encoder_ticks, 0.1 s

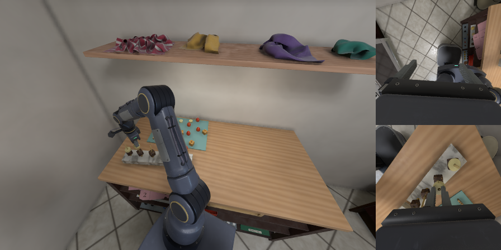R joints 12 33 -6 86 -19 56 -75, 500 -366 966, 0 0 -100, 93 -38 0, 13. L joints -12 3 6 78 -20 105 13, 370 246 1285, 0 0 -100, 0 -100 0, 110. Torso joints 558. Base. Head -64 43. Camera 8 -74 1577, 32 -65 -69, -90 -44 0
2180,2424,1974,3028,1833,2690,1196,13,1913,2077,2111,2931,1820,3244,2196,110,558,0,0,2048,1319,2541

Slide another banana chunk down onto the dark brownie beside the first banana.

2191,2450,1971,3042,1829,2649,1199,13,1913,2078,2111,2930,1820,3244,2196,110,558,0,0,2048,1319,2541
